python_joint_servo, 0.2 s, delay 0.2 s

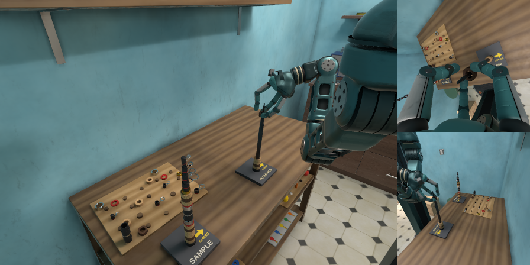R joints 70 38 113 88 -108 153, 377 -283 293, 47 28 -83, -77 -33 -55, 27, tips 0 -19 151, 20 12 152, -20 12 152. Torso joints 610. Base. Camera 110 446 625, 53 -69 -49, -80 -60 -3
arm.servo_j([1.227, 0.660, 1.973, 1.529, -1.882, 2.674])
arm.gripper.move(0.027)
arm.move_thumb(0.000, -0.019, 0.151)
arm.move_index(0.020, 0.012, 0.152)
arm.move_middle(-0.020, 0.012, 0.152)
torso.move(0.610)
base.move(0.000, 0.000, 0.000)

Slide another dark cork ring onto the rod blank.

arm.servo_j([1.221, 0.585, 1.934, 1.489, -1.881, 2.577])
arm.gripper.move(0.012)
arm.move_index(0.015, 0.009, 0.150)
arm.move_middle(-0.014, 0.009, 0.150)
